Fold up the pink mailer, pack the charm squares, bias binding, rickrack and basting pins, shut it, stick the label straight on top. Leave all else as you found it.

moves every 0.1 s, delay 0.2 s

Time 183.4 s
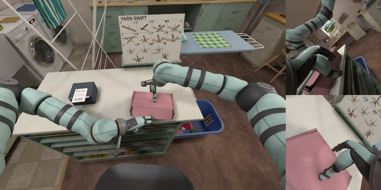C552 R511619346498595470490530595081t513490603i518576607m503590605e581568300 L501622302545587522422550462045t512489604i518432605m503432606e399562301

Ri500510498
Rt500502500i500512497
Rt500502500 L500499499
Rt500502500 L500499499
Rt500503501
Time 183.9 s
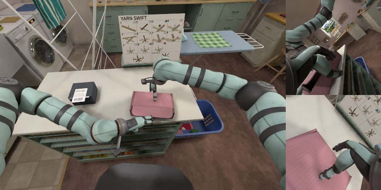C552 R511618345498595468489531594081t513491603i518586605m503590605e580567301 L501622302545587522422550462045t512489604i518432605m503432606e399562301

Rt500504501i500501500
hold
Rt501503500
hold
hold
hold
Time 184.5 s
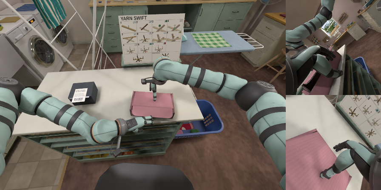C552 R511618345498595468489531594081t513494603i518589604m503590605e580567301 L501622302545587522422550462045t512489604i518432605m503432606e399562300

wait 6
R501499493499501500500 L500499501500501500500
R502498488497502500500 L501498504
R502496492493501501500 L501498507
R501495500490500501500 L502499511
R500495504489500501500t499498501 L502499512
R500496504489500501500t499496500 L501499513
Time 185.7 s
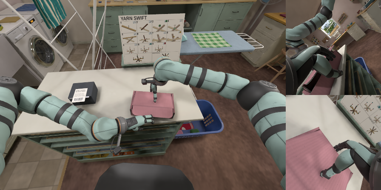C552 R511618343497593463491537593081t514495603i518590604m503590605e581566301 L501622304546587521422550463044t512489604i518432605m504432605e399561301

R500496503489500501500t499496500i500495502m500497501 L501499515
R500496502490500501500t500497500i500494503m500496501 L501499516
R500497502491500501500t500497499i500492503m500495501 L502499518
R500498501492499501500t500497499i500491503m501494501 L502499519m497498500e505494504
R500499499495499501500i500491503m501494501 L502499520m496496500
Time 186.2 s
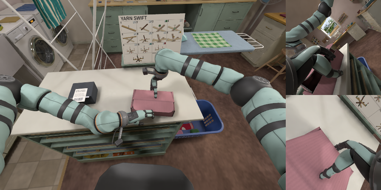C552 R512615345495584445490554584081t513491604i518594602m503594604e575564303 L502622310546586521422550464044t512489604i518432605m506433605e399560301

R500500498m501495501 L502498519
R500501497m500499500 L502496515m496493500
Rt500505502i501498501m500502500 L501496510m496493500
R500500498t499506502i502499500 Lm497493500
Rt499507502i502500500 L501498502
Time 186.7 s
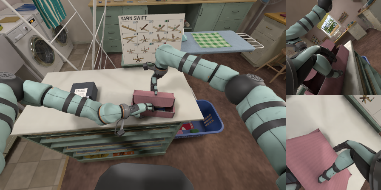C552 R512615346495578438490561578081t513484601i517586605m504587606e571563304 L503622319546587521421550464043t512489604i518432605m504435605e401559302

Rt499508502i501500500
Ri501500500
Rt500507502i501501500
Lm499497500
Rt500506502i500501500 Lm500497500
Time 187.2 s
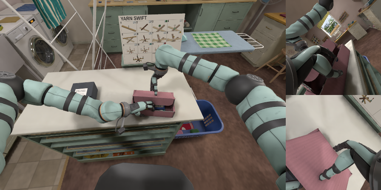C552 R512615347495579439489561579081t513489603i518587605m504589605e571563304 L503622321545587521422550463045t512489604i518432605m502431605e401559302

hold
Lm500498500
Lm500498500
Rt501504501 Lm500498500
R501502496506500499500 Lm500498500
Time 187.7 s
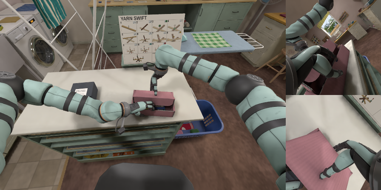C552 R512615347495579439489560579081t512491604i518589604m504589605e571563304 L503622321545587521422550463045t512489604i518432605m503431605e401559302

R503504493513501499500i499499500
R503505491516501499500 L500498498m500498501
R501505491517500498500t501503500 L500498496
R500505492516500499500 L496496495
R500506494514500499500 L491493493
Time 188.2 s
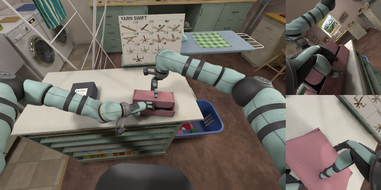C552 R512616345495588452491548587081t513492604i518589604m504590605e578564302 L503622320545587521422550463045t512489604i518432605m504432605e401559302

R500506494513500499500 L489492492
R499506494513499499500i500498500 L488493491500500500500m498497500
R500505495513499498500t500501500 L488493490m499499500
R500505495513500499500 L489493490m500501500
R500505495513500499500i501502499 L493495493m501502500e494494496
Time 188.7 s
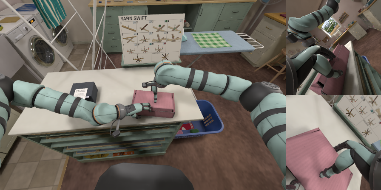C552 R512619344498597477491523597081t514493604i517587605m504590605e583567299 L498620317545587521422550463046t512489604i518432605m503430606e396557299

R500505496512500499500t499501500 L498498497
R500504497508500499500i501503499 Lm500502499
R500503498504500500500i501503498
Ri500504498
Ri500503499
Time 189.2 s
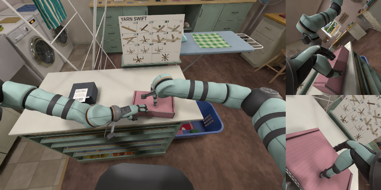C552 R512621344500600497492503600081t513493603i518587605m504590605e585571298 L495619315545587521422550463045t512489604i518432605m504431606e393555298

hold
Ri500502499
hold
hold
L501498500
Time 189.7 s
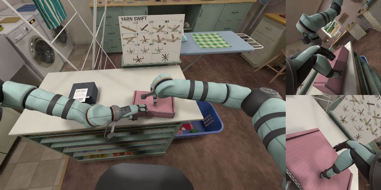C552 R512621344500600497492503600081t513492603i518589604m504590605e585571298 L495619315545587521422550463045t512489604i518432605m503432605e393555298

hold
Rt501502500
hold
hold
hold
R501504499
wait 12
Rt501502501
hold
hold
hold
Rt502502500
hold
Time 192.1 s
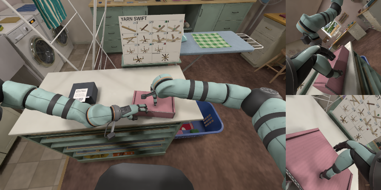C552 R512621344500600497492503600081t513492603i518589604m504590605e585571298 L495618315545587521422550463045t512489604i518432605m503432605e393555298

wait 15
Rt501502501
hold
hold
Rt501502500
hold
hold
R501494500t500507504i500494502m500498500 L475497499505490496500t500498500i500502500m500502500
R502484502502499500500t500515503i500487502m500492500 L450496500510481491500t500495500i500505500m500505500e455519454
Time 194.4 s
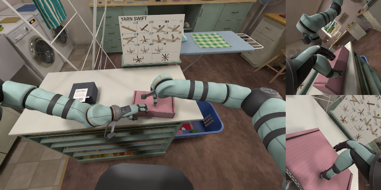C552 R512621343500600497492503600081t513492602i518589604m504590605e585571298 L495618315545587521422550463045t512489604i518432605m503432605e393555298

R502479502502493500500t499516501i500484501m500488500 L440496498512478490500e455516446
R505482501501487500500t499510500m500488500 L440496498513477490500t500496500i500505500m500504500e464511448
R511487501501479500500t500506499i500491500m500488500 L441496499513477490500t500497500i500502500m500501500e473506453
R515491502501473501500t500508500i500489500m500488500 L443496499512478490500t500500501i500502500m500501500e480503459
R517494502500470501500t500507500i500488500m500488500 L444496500512477490500t500497500i500503500m500501500e485503466
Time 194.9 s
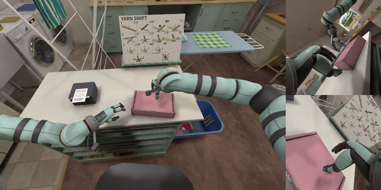C552 R514614345500600498477502597054t513508605i518573605m504577605e590567297 L468616316545572552447569451034t513484604i518437605m503437605e376561276

R516494502500469500500t500504500i500495500m500489500 L443497501512477490500t501491499i500507499m500503500e490504472
R515494502501470500500t500504500i500496500m500495500 L443498502512480491500t500499500i500500499m500501501e492503475
R515494502501470501500t500504500m500496500 L446500504510483492500t500502500i500498500e495503481
R515493502500469501500t500503499i500496499m500499499 L451503508506488495500m500499500e497498489
R515493502500469500500t500509498i500493499m500496499e502503498 L458506512503494498500e497495493
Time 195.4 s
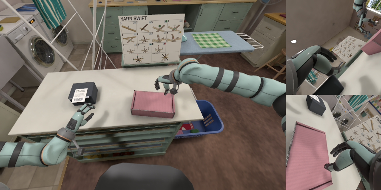C552 R522611346500600499429501570034t513516605i518562606m504562605e600563292 L436614318530551580480586453027t513480604i518441605m503439605e367561258

R516494502501469500500t500501500i500500499m500499500 L470506517e498502490
R514495501501471500500i500502500 L481504519e498510485
R508496500501482500500 L490501511e499508490
R503498498500494500500 L497500502
hold
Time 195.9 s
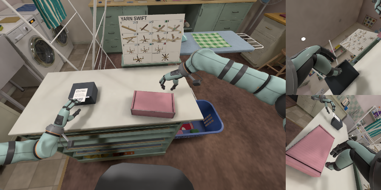C552 R530608347500600500403500523028t513519605i518559605m504560605e602563290 L418617326525547584486588455032t513483604i518439605m503438605e365561251

hold
R500499499 L499499507t500497500i500503500m500503500e500505497
L497499515500501500500t500495500i500505500m500505500e501512493
L496499518500502500500t500495500e502518489
L495499516t500496500i500505500m500505500e502519487
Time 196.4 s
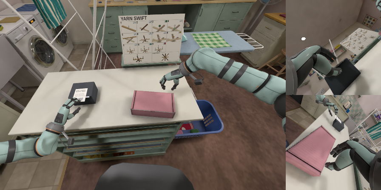C552 R530608347500600500402500521029t513519605i518560605m504560605e602564291 L418618329525547584486588455029t513482604i518440605m503440605e365563250

L496499509t500496500i500505500m500505500e502513492
Lt500496500i500505500m500505500
Li500505500m500505500
Lt500496500i500505500m500505500
Lt500496500i500505500m500505500
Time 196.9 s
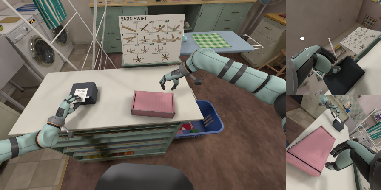C552 R530608347500600500402500521029t513519605i518560605m504560605e602564291 L416618335526547584486588455015t513475604i518448605m503447605e366570245

Lt500496500i500505500m500505500
Lt500496500i500505500m500505500
Lt500496500i500506500m500505500
Lt500496500m500501500
Lt500495500i500501499m500500499
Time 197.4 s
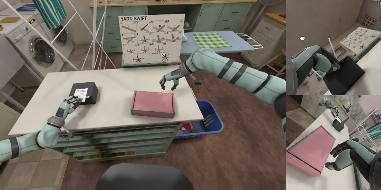C552 R530608347500600500402500521029t513519605i518560605m504560605e602564291 L416618335526547584486588455003t513470604i518454606m503454606e366570245

Lt500497499i500504499m500503499
Lt501492497i499508497m500505498
Lt501488494i499512495m501507497
hold
L501499498t501489496
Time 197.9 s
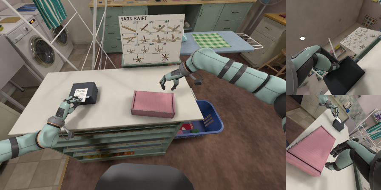C552 R530608347500600500402500521029t513519605i518560605m504560605e602564291 L416618335526547584486588455000t513468604i518456606m503455606e366570245

L502496493500501500500i498510496
L502493488
L502490484
L503488484
L503485483
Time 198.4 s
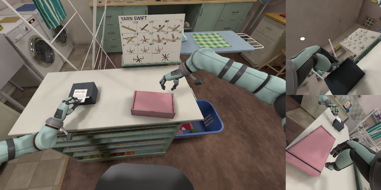C552 R530608347500600500402500521029t513519605i518560605m504560605e602564290 L416616332527547584486588455000t513466604i518458605m504457605e365568244

L504482481
L507480480
L511479479
L519480478
L524481480
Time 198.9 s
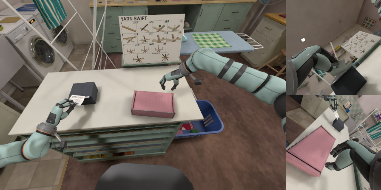C552 R530608347500600500402500521029t513519605i518560605m504560605e602564291 L418609323527547584485588455000t513466604i518458605m504457605e363558240

L517487488
hold
hold
hold
L524498503500503500500
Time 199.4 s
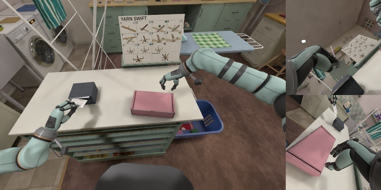C552 R530608348500600500402500521029t513519605i518560605m504560605e601564291 L426601316527547584485588455000t513466604i518458605m504457605e363554239

L548498506500506500500e506539512
L557497508500507500500e509545518
L557496508500507500500e514545522
L557496508500507500500e518544526
L556497507500508500500e523541530
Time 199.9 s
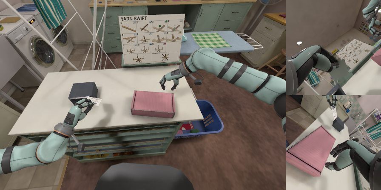C552 R530608348500600500402500521029t513519605i518560605m504560605e601564291 L445601319533547582482588457000t513466604i518458605m504457605e365568243

L556497507500508500500t502490496e527538533
L556497508500507500500e531534534
L553497507500506500500e534530533
L549498507500505500500e534525530
L544499507e534522526
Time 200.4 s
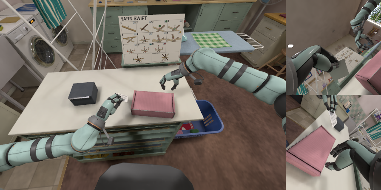C552 R530608347500600500402500521029t513519605i518560605m504560605e601564291 L476600324543546578478589459000t513466603i518458605m504457605e378590259

L540499506e534519523
L538500506
L537500506
L537500506
L534500505e532508516
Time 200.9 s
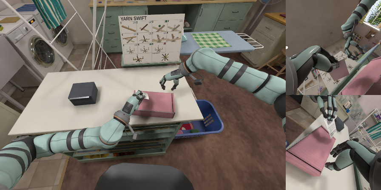C552 R530608347500600500402500521029t513519605i518560605m504560605e601564291 L499601328545546576476589460000t513466603i518458605m504457605e398603272

L520499503e519502511
L506499500
hold
hold
hold
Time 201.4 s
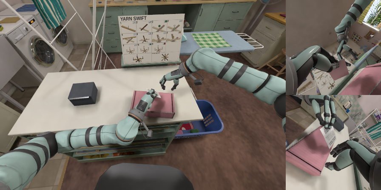C552 R529608347500600500402500521029t513519605i518560605m504560605e601564290 L510601330545546576476589460000t513466603i518458605m504457605e411607278

hold
L499499500
hold
hold
hold
L499502503495498493500t503489496m499503498
